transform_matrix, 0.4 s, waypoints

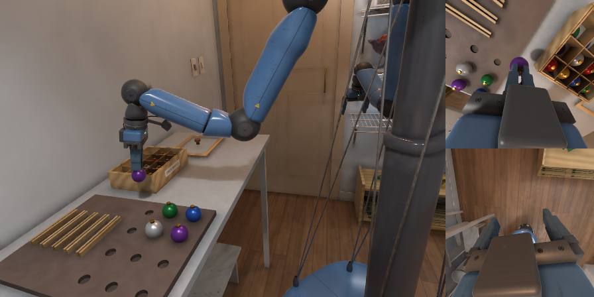R 412 -432 81, 29 -19 -94, -54 -84 0, 94. L 318 667 144, 8 17 -98, 90 -43 0, 11. Base. Camera -489 751 477, 84 -40 -37, -46 -88 -9
right matrix: 0.790 -0.541 0.288 0.412 -0.508 -0.841 -0.186 -0.432 0.343 0.001 -0.939 0.081; gripper: 0.094
left matrix: 0.419 0.905 0.076 0.318 0.889 -0.426 0.170 0.667 0.186 -0.004 -0.983 0.144; gripper: 0.011
base: 0.000 0.000 0.000

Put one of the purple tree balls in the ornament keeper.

right matrix: 0.790 -0.541 0.288 0.412 -0.508 -0.841 -0.186 -0.432 0.342 0.001 -0.940 0.081
left matrix: 0.646 0.753 0.125 0.463 0.740 -0.658 0.141 0.656 0.188 0.001 -0.982 0.136; gripper: 0.009
